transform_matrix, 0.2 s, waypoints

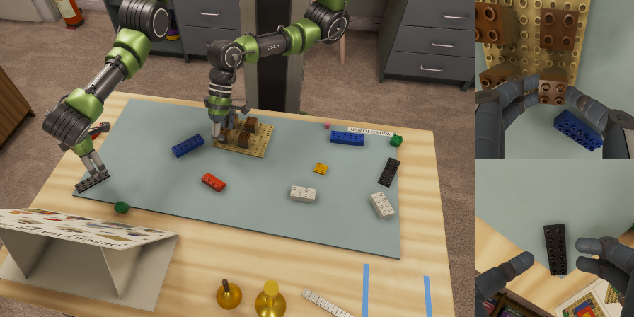R 627 -373 64, 0 0 -100, 64 77 0, 43, tips 0 -30 129, 12 29 131, -12 30 130. L 433 -55 55, -3 -2 -100, 100 -9 -3, 25, tips 0 19 143, 12 -23 145, -12 -23 145. Base. Camera 1065 198 816, -57 -20 -80, -24 97 -6
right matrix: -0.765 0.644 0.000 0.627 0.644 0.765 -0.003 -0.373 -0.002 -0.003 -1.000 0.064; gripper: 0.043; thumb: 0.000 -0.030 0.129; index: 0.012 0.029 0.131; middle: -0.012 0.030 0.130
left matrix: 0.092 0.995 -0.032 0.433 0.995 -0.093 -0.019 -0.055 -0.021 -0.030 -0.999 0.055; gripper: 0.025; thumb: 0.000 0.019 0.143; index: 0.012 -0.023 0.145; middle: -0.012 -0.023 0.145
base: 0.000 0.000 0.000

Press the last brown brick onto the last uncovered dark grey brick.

right matrix: -0.765 0.644 -0.001 0.629 0.644 0.765 -0.003 -0.375 -0.001 -0.003 -1.000 0.064
left matrix: 0.093 0.995 -0.036 0.431 0.996 -0.093 -0.014 -0.054 -0.017 -0.034 -0.999 0.046; gripper: 0.010; thumb: 0.000 -0.004 0.132; index: 0.012 -0.003 0.139; middle: -0.012 -0.003 0.139
base: 0.001 0.000 0.000
